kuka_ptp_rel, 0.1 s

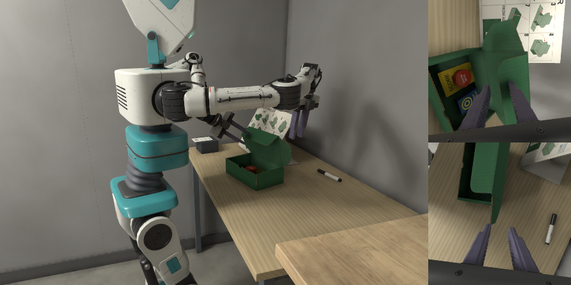R joints 92 28 -82 64 96 -94 -56, 581 -169 1022, -1 17 -98, 100 4 0, 35. L joints 111 15 -131 131 -152 78 46, 481 58 969, 81 -11 -57, 58 2 82, 38. Torso joints 390. Base. Camera -235 -1009 1342, 44 85 -29, 89 -46 -2

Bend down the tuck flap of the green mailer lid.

R: PTP_REL {A1 0.04, A2 -0.04, A3 0.00, A4 -0.05, A5 0.01, A6 -0.04, A7 0.00}
L: PTP_REL {A1 0.89, A2 0.88, A3 1.06, A4 0.16, A5 4.25, A6 -2.94, A7 -2.08}
L: GRIP(37.7)
